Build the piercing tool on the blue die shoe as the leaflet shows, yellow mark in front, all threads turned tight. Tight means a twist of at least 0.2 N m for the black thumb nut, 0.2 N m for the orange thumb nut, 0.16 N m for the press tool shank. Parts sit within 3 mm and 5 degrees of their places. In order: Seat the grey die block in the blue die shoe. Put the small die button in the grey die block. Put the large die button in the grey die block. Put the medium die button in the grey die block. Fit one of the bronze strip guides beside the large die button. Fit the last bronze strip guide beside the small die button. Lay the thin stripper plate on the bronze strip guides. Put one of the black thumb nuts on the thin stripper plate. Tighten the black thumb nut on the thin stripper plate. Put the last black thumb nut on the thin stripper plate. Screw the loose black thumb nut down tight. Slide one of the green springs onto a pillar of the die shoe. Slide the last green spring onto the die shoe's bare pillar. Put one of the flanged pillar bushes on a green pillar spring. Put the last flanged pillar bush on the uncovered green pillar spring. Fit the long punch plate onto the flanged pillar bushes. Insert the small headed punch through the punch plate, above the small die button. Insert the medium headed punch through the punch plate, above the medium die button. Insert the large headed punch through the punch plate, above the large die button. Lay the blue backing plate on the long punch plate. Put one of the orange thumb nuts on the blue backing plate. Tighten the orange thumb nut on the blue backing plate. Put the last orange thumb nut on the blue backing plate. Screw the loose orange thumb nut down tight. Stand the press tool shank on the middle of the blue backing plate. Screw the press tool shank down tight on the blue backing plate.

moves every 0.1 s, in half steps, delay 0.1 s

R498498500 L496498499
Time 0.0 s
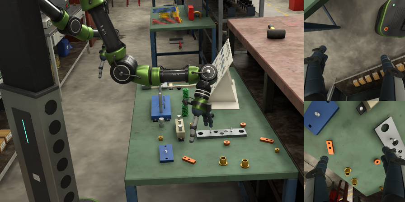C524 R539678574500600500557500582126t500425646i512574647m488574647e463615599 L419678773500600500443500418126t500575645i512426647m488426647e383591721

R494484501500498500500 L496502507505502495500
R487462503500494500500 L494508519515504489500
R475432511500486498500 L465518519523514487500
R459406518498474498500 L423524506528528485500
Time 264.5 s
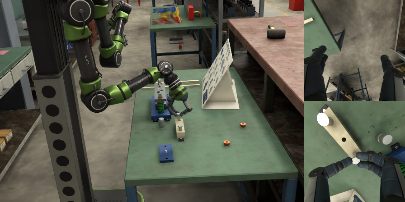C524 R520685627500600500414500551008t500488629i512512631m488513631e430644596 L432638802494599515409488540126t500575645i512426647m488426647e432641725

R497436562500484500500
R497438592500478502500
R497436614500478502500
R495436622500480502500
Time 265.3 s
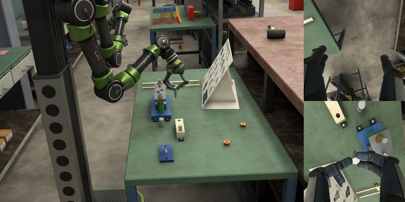C524 R518664660498600499406498534008t500488629i512512631m488513631e443641610 L432638803494599515409488540126t500575645i512426647m488426647e432641725

R425466599500484502500
R417484581502482502500
R431506553502486502500
R452520529502490502500
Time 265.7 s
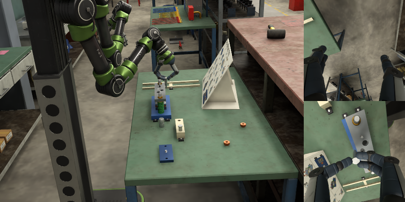C524 R508659676497600499404498526008t500488629i512512631m488513631e444638618 L432638803494599515409488540126t500575645i512426647m488426647e432641725

R476518510m500497498
R490510504
hold
hold
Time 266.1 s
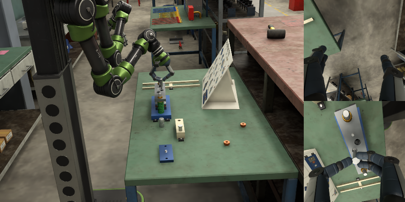C524 R502662680497600499403497522008t500488629i512512631m488513630e442639618 L432638802494599515409488540126t500575645i512426647m488426647e432641725

hold
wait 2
R498502496
R498506498498500498500
R498510498
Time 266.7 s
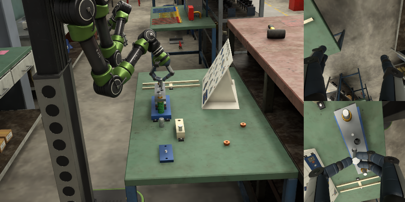C524 R502662680497600500403497522008t500488629i512512631m488513630e442639618 L432638803494599515409488540126t500575645i512426647m488426647e432641725

R498512500498500498500
R498512498
R498512498
R498512498
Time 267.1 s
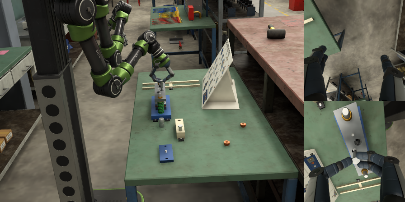C524 R502664680497600498402498522008t500488629i512512631m488513630e441639618 L432638803494599515409488540126t500575645i512426647m488426647e432641725

R498514498
R498514498
R498514498
R498512498
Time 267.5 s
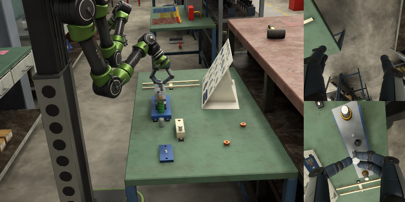C524 R502666680497600498402498522008t500488629i512512631m488513630e441639617 L432638803494599515409488540126t500575645i512426647m488426647e432641725

R496512498
R496512498
R498512498
R498512498
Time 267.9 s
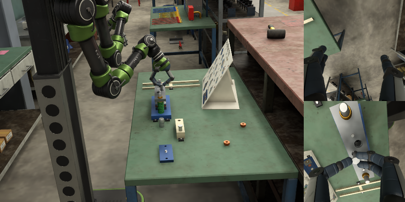C524 R502669680497600498403498522008t500488629i512512631m488513630e440640617 L432638803494599515409488540126t500575645i512426647m488426647e432641725

R498512498
R498514498i500497498m500497499
R498514498
R498512498
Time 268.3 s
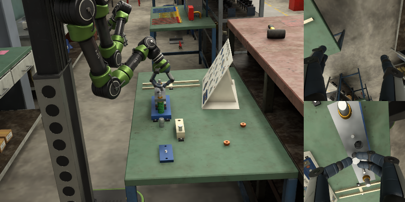C524 R502671680497600498402498522008t500488629i512512630m488513630e440640616 L432638803494599515409488540126t500575645i512426647m488426647e432641725

R498512498t500502499i500498499
R498510498
hold
hold
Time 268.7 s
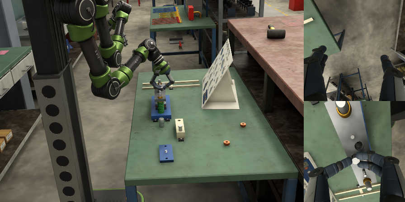C524 R502674680497600498403498522008t500487630i512511630m488513631e440640616 L432638803494599515409488540126t500575645i512426647m488426647e432641725

hold
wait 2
Rt500501499i500499499m500499499
Rt500501500i500499500m500499500
Rt500499500i500502500m500502500
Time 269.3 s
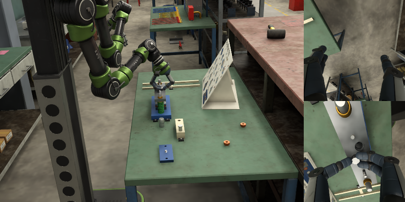C524 R502674680497600498402498522009t500487630i512512630m488513631e439640615 L432638803494599515409488540126t500575645i512426647m488426647e432641725

Rt500497500i500503500m500503500
Rt500496500i500504500m500504500
Rt500496500i500504500m500504500
Rm500502500
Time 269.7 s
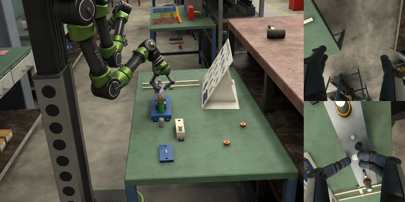C524 R502674680497600498402498522015t500484630i512515630m488517631e439640615 L432638803494599515409488540126t500575645i512426647m488426647e432641725

hold
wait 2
R498478498
R502458492t500496500i500504501m500503500
R520440472500498500500t500493500i500507501m500506500
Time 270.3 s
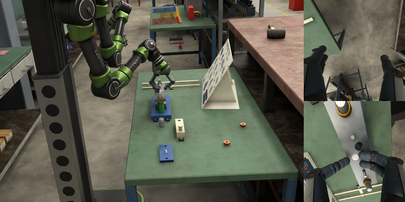C524 R502673680497600498403498522019t500482630i512517630m488518631e440640616 L432638803494599515409488540126t500575645i512426647m488426647e432641725

R537438446i500506500
R551452413500496498500
R555472387
R548494369502498498500
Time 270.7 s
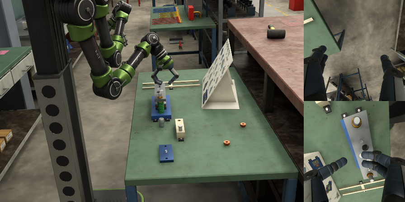C524 R507664673498600498402498521031t500475630i512523631m488523631e441640614 L432638803494599515409488540126t500575645i512426647m488426647e432641725

R538514364
R528530362500502498500
R520540364500504498500
R514546364500506498500
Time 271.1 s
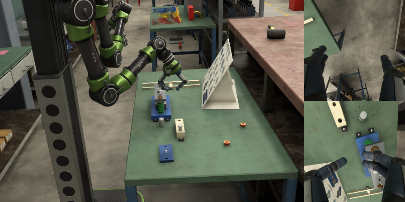C524 R515665650498600500402498520032t500475630i512524631m488524631e437643603 L432638802494599515409488540126t500575645i512426647m488426647e432641725

R510548364500508498500
R508546362500508498500
R508542364500508498500
R508536370
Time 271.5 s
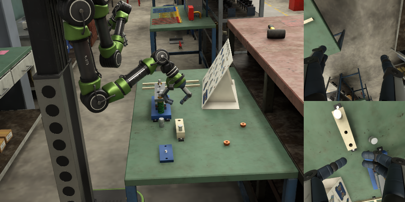C524 R517672630499600500403499524032t500475630i512524631m488524631e428644594 L432638803494599515409488540126t500575645i512426647m488426647e432641725

R509530380500504498500
R507528410
R505528442
R502522472
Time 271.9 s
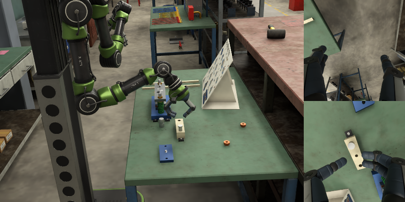C524 R519679607499600501404499527032t500475630i512524631m488524631e422644592 L432638802494599515409488540126t500575645i512426647m488426647e432641725

hold
R500502496
hold
hold
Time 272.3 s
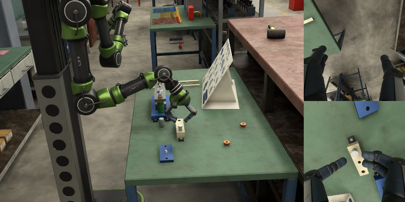C524 R520682604499600500404499527032t500475630i512524631m488524631e420644592 L432638803494599515409488540126t500575645i512426647m488426647e432641725

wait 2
R498516498
R498532496
R496542496
R496538498
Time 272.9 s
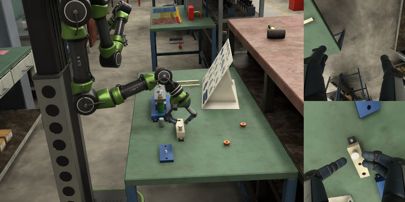C524 R520685603499600500404499527032t500475630i512524631m488524631e420644592 L432638803494599515409488540126t500575645i512426647m488426647e432641725

R496526498
hold
hold
R498500498
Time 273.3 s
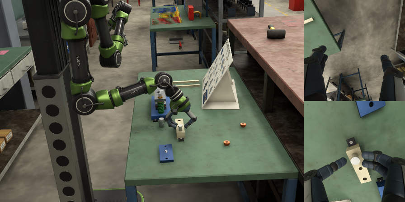C524 R520689603499600500404499527032t500475630i512524631m488524631e419644591 L432638802494599515409488540126t500575645i512426647m488426647e432641725

Rt500505500i500496500m500495500
Rt500506500i500495500
Rt500506500i500495500m500495500
Rt500506500i500495500m500495500
Rt500506500i500495500m500495500
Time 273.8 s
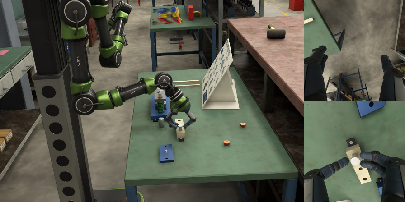C524 R520689603499600500404499527022t500480630i512519631m488519631e419644591 L432638802494599515409488540126t500575645i512426647m488426647e432641725

Rt500506500i500495500m500495500
Rt500506500i500495500m500494500
Rt500500499i500495500m500500499
Rt500502498i500499499m500498498
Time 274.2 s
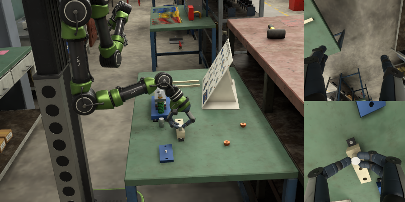C524 R520689603499600500404499527012t500486631i512514631m488515632e419644592 L432638802494599515409488540126t500575645i512426647m488426647e432641725

Rt500505497i500499499m500496498
Rt500506497
Rt500504498m500497499
hold
